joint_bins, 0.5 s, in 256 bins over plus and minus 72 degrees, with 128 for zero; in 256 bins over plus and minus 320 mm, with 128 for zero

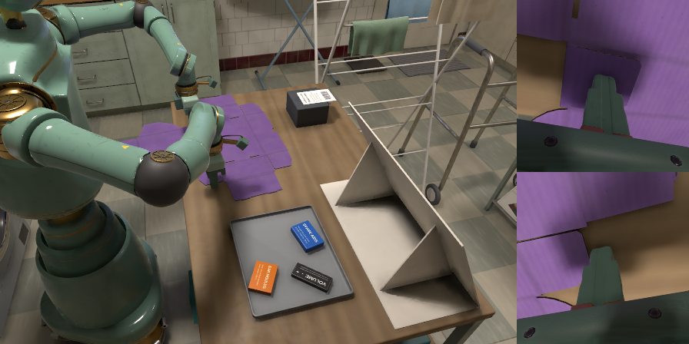R joints 96 47 -104 114 108 -91 95, 440 -199 18, 0 0 -100, 2 -100 0, 0. L joints 95 30 -103 109 107 -83 103, 439 74 20, 0 -13 -99, -1 -99 13, 0. Torso joints 283. Base. Camera 324 -925 726, 24 70 -68, 95 -32 0

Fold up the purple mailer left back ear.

125 132 133 129 129 136 121 0 128 128 128 128 128 128 128 0 128 128 128 128
